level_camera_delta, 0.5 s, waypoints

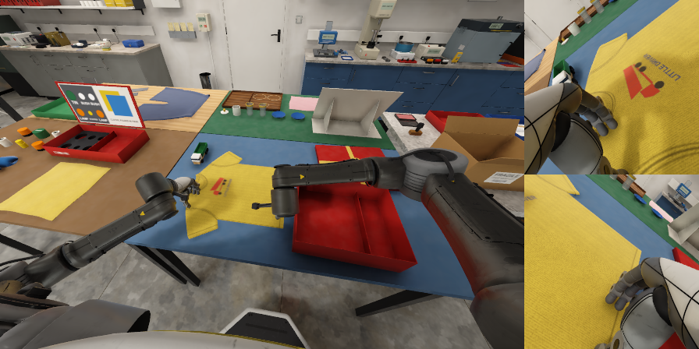R 63 609 394, 0 100 1, 14 -1 99, 53, tips 13 16 134, 25 86 135, 6 86 135, -11 86 131. L -298 611 447, 0 100 1, -14 1 -99, 53, tips 13 -16 134, 25 -86 135, 6 -85 135, -11 -86 131. Base. Head 9 46. Camera 627, 0 72 70, 100 0 0

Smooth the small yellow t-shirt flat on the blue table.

R500502501500500500489t501505500i500495500m500495500r500495500 L500504499499500500491t501495500i500505501m500504501r500505500 B500500500 E500500
